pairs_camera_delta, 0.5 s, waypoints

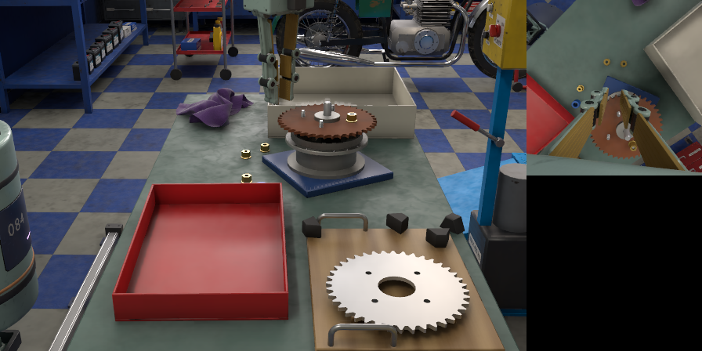R 32 -175 1372, 1 91 41, 76 -27 59, 27. Camera 561, -1 -91 -41

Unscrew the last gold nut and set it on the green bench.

position x=+101 y=-5 z=-50 rotation rx=+0.0 ry=+49.0 rz=+21.7
